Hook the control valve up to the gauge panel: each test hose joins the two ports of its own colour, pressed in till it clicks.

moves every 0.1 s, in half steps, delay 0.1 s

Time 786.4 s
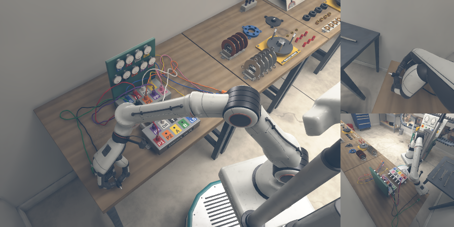C555 R458757340517594471419497442002t525549654i526579656m509564590r486560580l469559572e561651361

R554422515529490536500
R557426516532488536500
R560426517533488538500
R561424518533488538500
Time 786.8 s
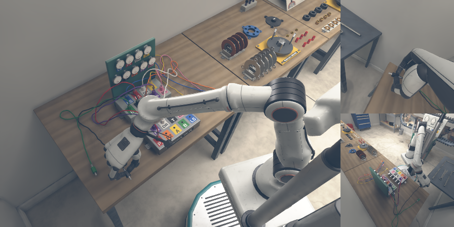C555 R468740345492599493425490435002t525549654i526579656m509564589r486561579l469559572e585635354

R561424518533488538500
R561426523533488538500
R568436537533488538500
R574452555532488536500
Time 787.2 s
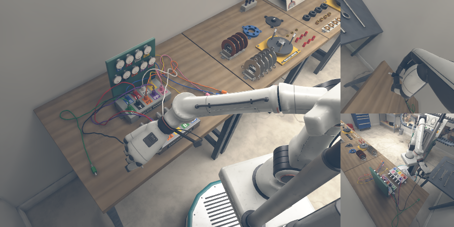C555 R480723350462591515435485425002t525549654i526579656m509564589r486561579l469559572e615629347

R577472574527490532500
R577488589525492529500
R572502599524492527500
R565514603523494526500
